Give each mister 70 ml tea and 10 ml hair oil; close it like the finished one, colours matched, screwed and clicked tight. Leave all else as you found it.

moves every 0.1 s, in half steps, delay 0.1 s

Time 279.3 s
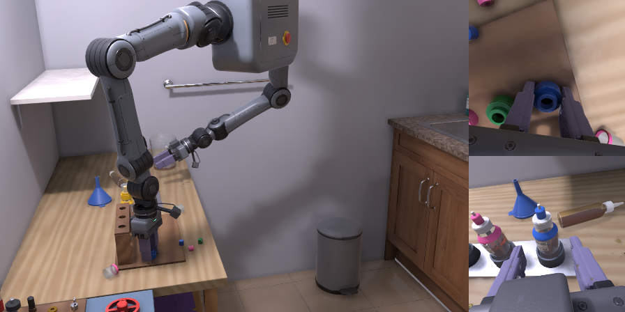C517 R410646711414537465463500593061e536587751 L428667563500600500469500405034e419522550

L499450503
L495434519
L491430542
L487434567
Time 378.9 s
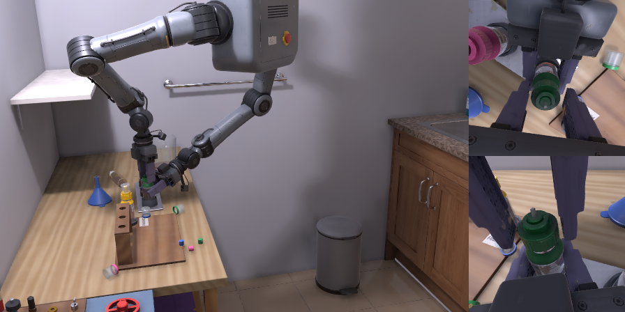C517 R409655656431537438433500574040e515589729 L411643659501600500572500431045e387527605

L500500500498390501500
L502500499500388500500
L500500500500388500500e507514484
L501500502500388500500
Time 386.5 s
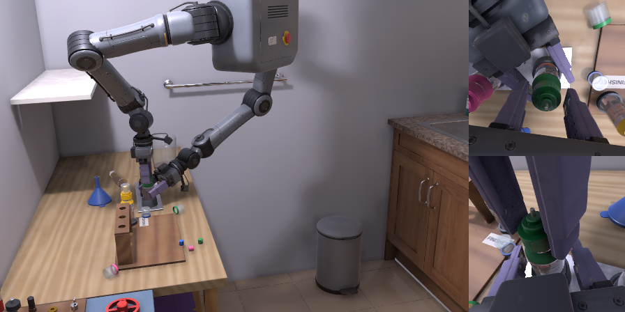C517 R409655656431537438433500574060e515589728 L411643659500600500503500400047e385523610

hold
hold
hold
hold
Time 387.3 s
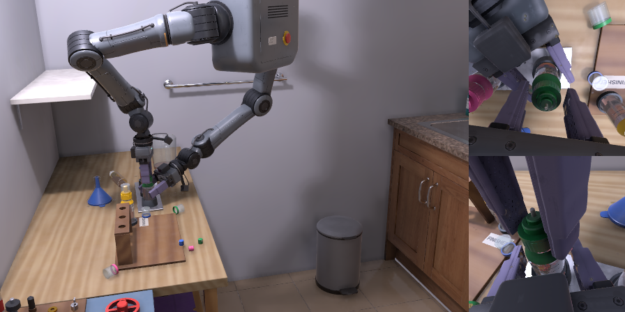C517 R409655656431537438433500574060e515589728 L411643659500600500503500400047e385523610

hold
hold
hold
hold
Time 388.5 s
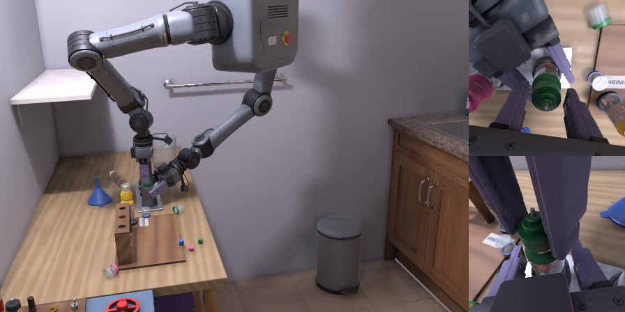C517 R409655656431537438433500574060e515589728 L411643659500600500503500400047e385523610

hold
hold
hold
hold
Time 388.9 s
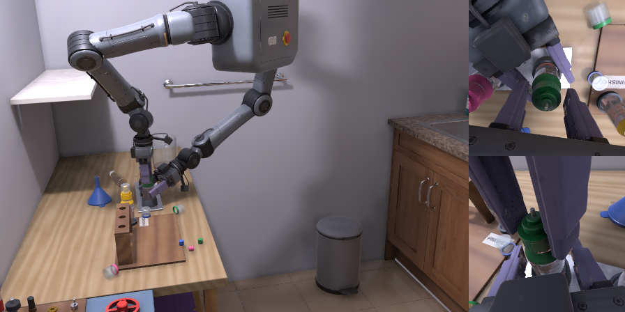C517 R409655656431537438433500574060e515589728 L411643659500600500503500400047e385523610

hold
hold
hold
hold
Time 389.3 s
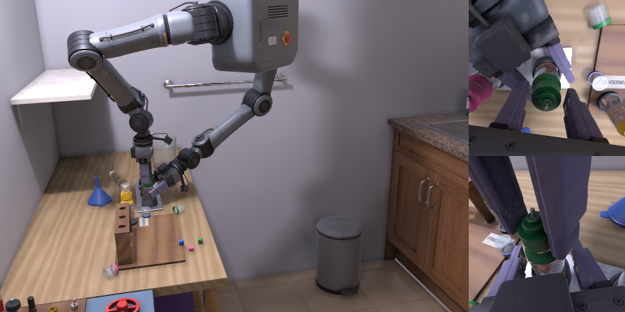C517 R409655656431537438433500574060e515589728 L411643659500600500503500400047e385523610

hold
hold
hold
hold
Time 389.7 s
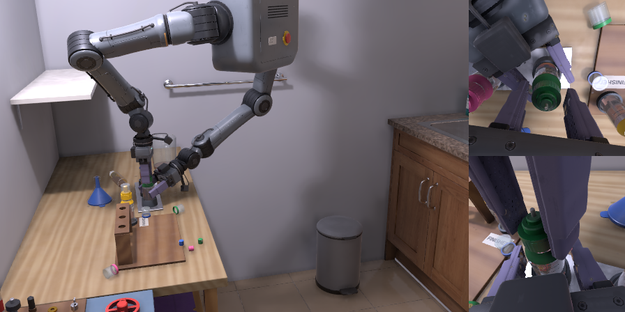C517 R409655656431537438433500574060e515589728 L411643659500600500503500400047e385523610

hold
hold
hold
hold
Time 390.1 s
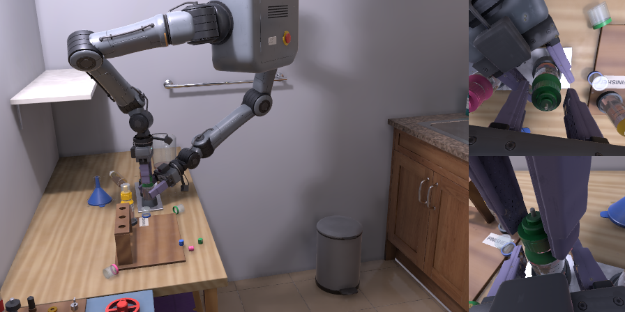C517 R409655656431537438433500574060e515589728 L411643659500600500503500400047e385523610

hold
hold
hold
hold
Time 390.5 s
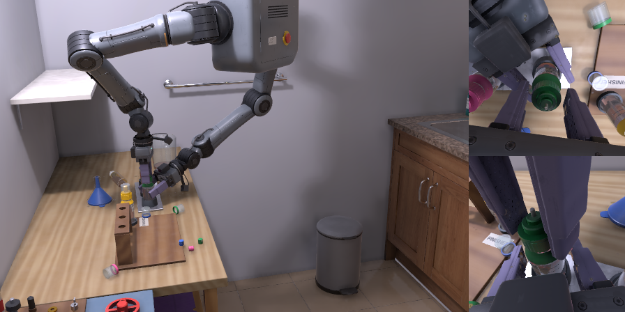C517 R409655656431537438433500574060e515589728 L411643659500600500503500400047e385523610

hold
hold
hold
hold
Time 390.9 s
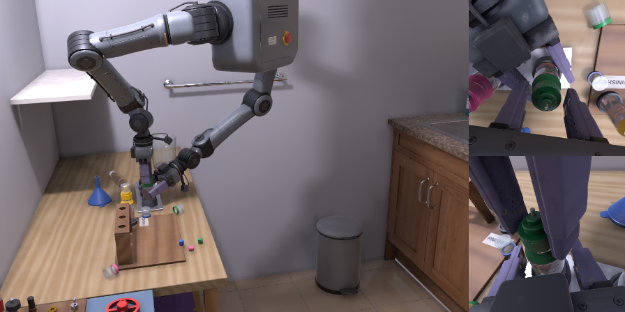C517 R409655656431537438433500574060e515589728 L411643659500600500503500400047e385523610

hold
hold
hold
hold
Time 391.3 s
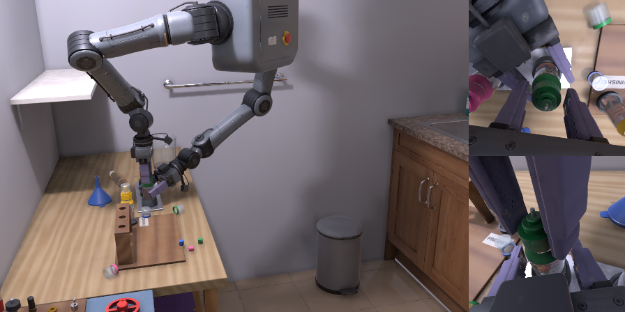C517 R409655656431537438433500574060e515589728 L411643659500600500503500400047e385523610

hold
hold
hold
hold
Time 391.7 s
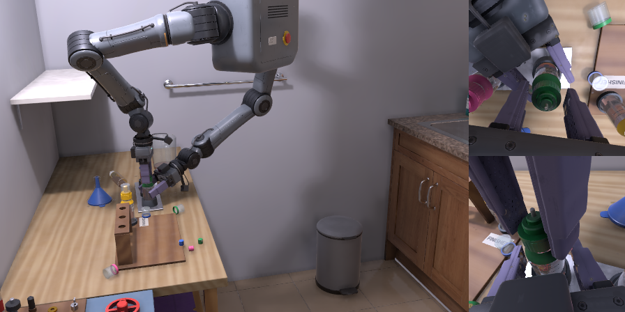C517 R409655656431537438433500574060e515589728 L411643659500600500503500400047e385523610

hold
hold
hold
hold
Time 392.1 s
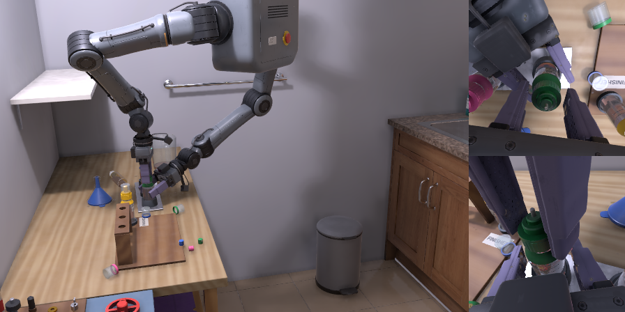C517 R409655656431537438433500574060e515589728 L411643659500600500503500400047e385523610

hold
hold
hold
R514490513 L500478500
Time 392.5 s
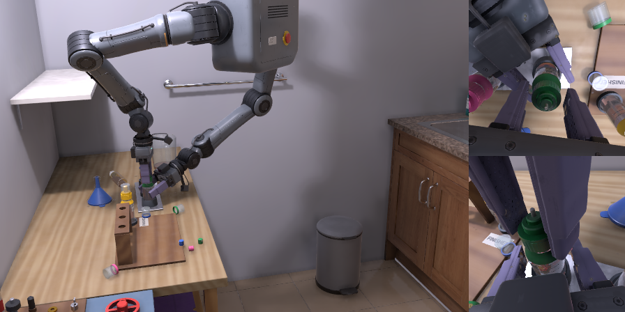C517 R409655656431537438433500574060e515589728 L411643659500600500503500400047e385523610

R529478527 L501454497500498500497
R546472536502500499500 L501440486500488500500e500460475
R555468533504500495486 L500438468500474500500e504460450
R572480505515500482500 L501454437500452500500e521490403
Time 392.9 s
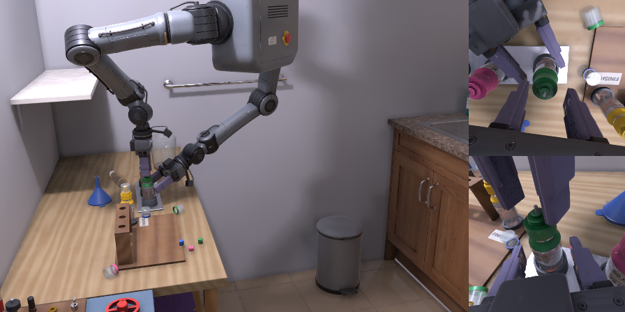C517 R416650662431539439433500575060e527590738 L411633656500600501510501400046e385515602

R585494475528500468500e550500515 L504476410497430499488e538512373
R593500457534500462500e535502496 L511494397497418499500e553522366
R593502457536502461500e526504481 L515506402500416500500e562516378
R587508460534502462500 L525516403500416500500
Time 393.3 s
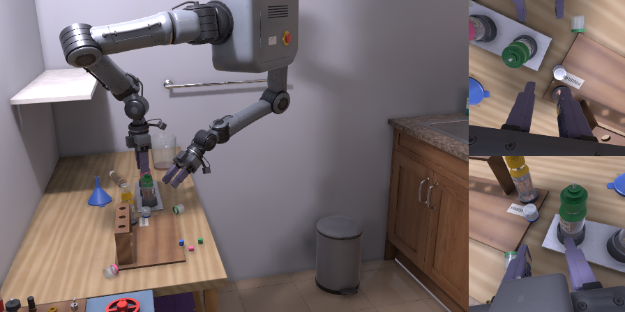C517 R435648657443565450433500575046e536591738 L413628637500600500560500420032e396518574

R574512460529500465500 L532522406500416500500
R537522468518500478500 L536526409500416500500
R503528477 L539528411500416500500
R492520491 L544528415500416500500
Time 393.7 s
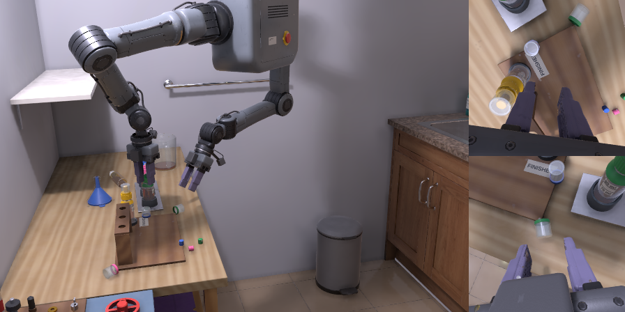C517 R447652650458583463434500575046e535592731 L420633616500600500596500473032e411517555

L548526418500416500500
L552526418500416500500
L555526418500416500500
Re501500502 L561524424500418500500e529476481
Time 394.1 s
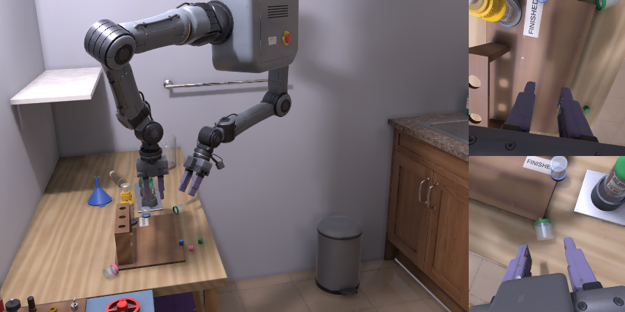C517 R446653649458583463434500575046e534592731 L429639600500600500596500529032e421513547

L569520431500420500500e511482491
L573522434500420500500e503494498
L565524445500432500500e495508503
L539532471500462500500
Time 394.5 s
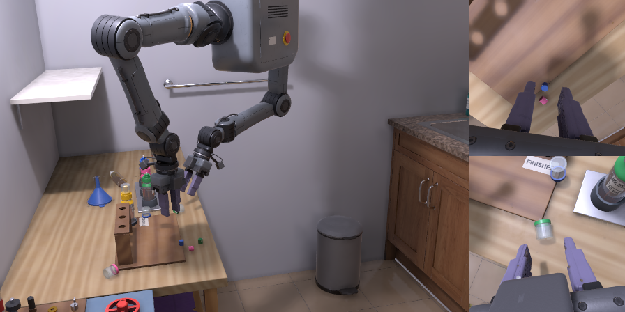C517 R446653649458583463434500575046e534592731 L445644583500600500556500583032e425510545

L516538491500488500500
L502526499
hold
hold
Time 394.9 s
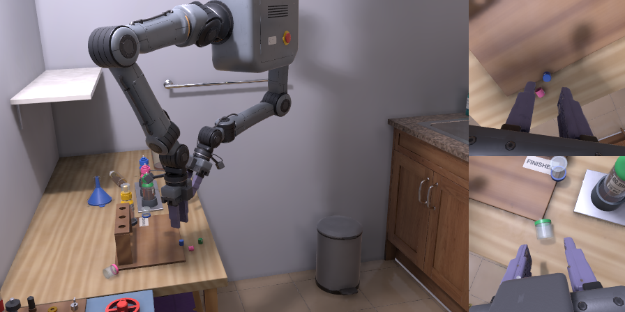C517 R446653649458583463434500575046e534591731 L449650580500600500547500588032e422515547

hold
hold
hold
hold
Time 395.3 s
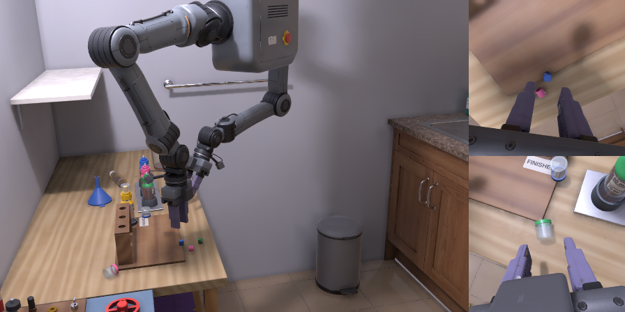C517 R446653649458583463434500575046e534592731 L449650580500600500547500588032e422515547

hold
hold
hold
hold
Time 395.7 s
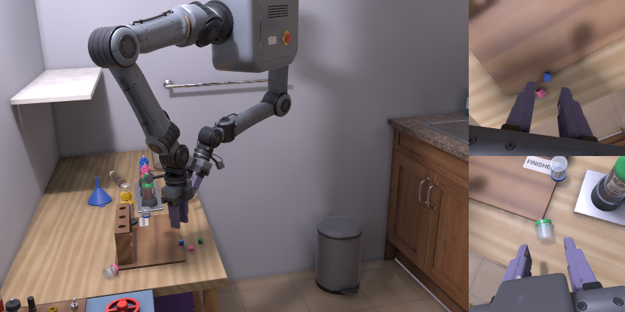C517 R446653649458583463434500575046e534592731 L449650580500600500547500588032e422515547

hold
hold
hold
hold
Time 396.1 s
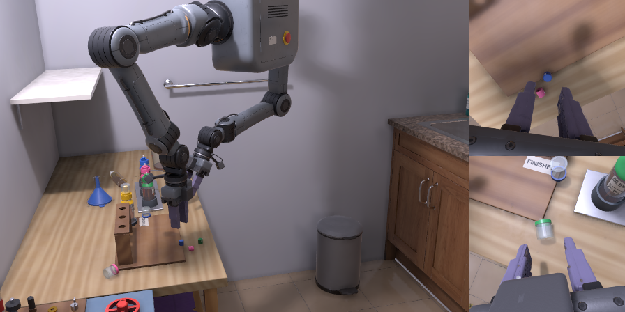C517 R446653649458583463434500575046e534592731 L449650580500600500547500588032e422515547

hold
hold
hold
hold
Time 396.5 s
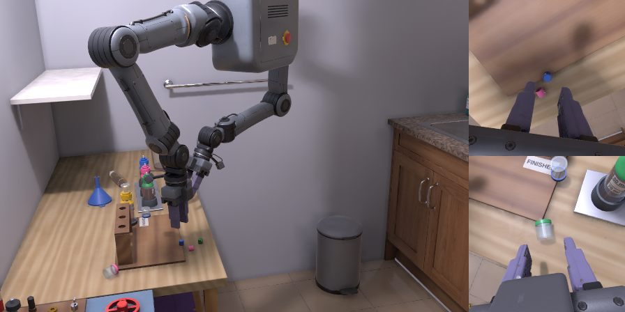C517 R446653649458583463434500575046e534592731 L449650580500600500547500588032e422515547

hold
hold
hold
hold
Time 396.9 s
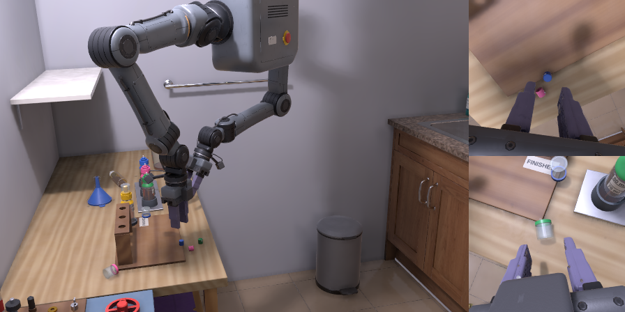C517 R446653649458583463434500575046e534592731 L449650580500600500547500588032e422515547

hold
hold
hold
hold
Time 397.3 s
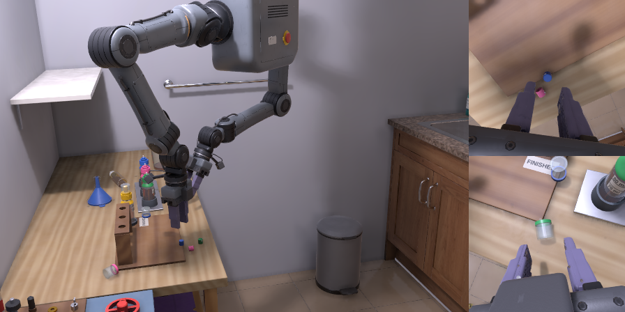C517 R446653649458583463434500575046e534592731 L449650580500600500547500588032e422515547

hold
hold
hold
hold
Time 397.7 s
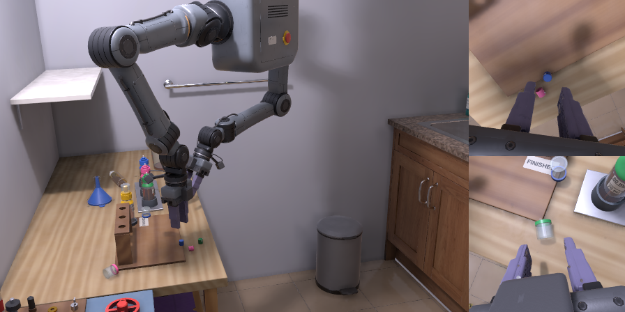C517 R446653649458583463434500575046e534592731 L449650580500600500547500588032e422515547

L500518500
L500540500
L501554502
R500500500 L501558502e492556518
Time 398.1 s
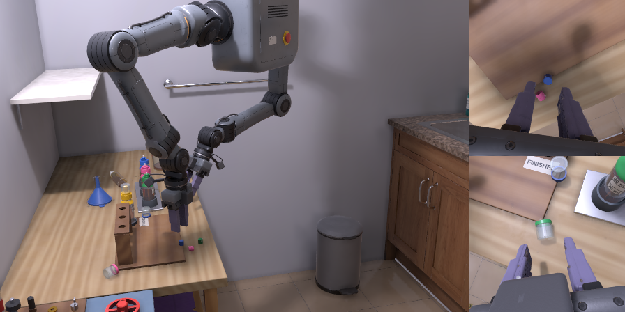C517 R446653649458583463434500575046e534592731 L449656580500600500547500588032e420523550

L500550500e495548516
L503540498
L498522501
hold
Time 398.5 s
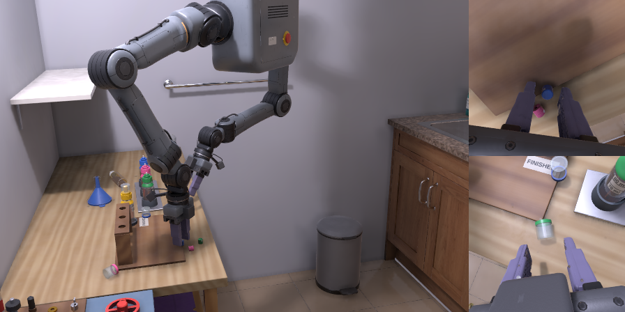C517 R446653649458583463434500575046e534592731 L449666581500600500547500588032e419531553

hold
L500500500500500500468
hold
hold
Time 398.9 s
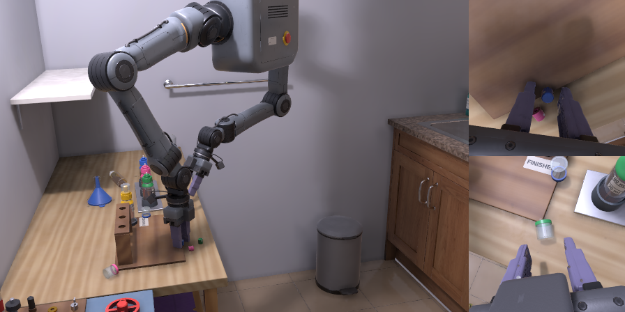C517 R446653649458583463434500575046e534592731 L449667580500600500547500588032e419531553

hold
hold
hold
hold
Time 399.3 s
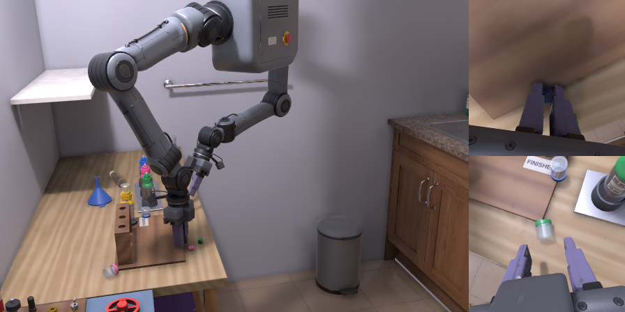C517 R446653649458583463434500575046e534592731 L449667580500600500547500588014e419531553

hold
hold
hold
hold
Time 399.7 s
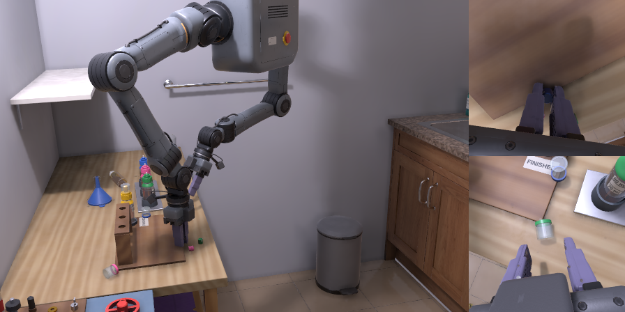C517 R446653649458583463434500575046e534592731 L449667580500600500547500588014e419531553

hold
hold
hold
hold
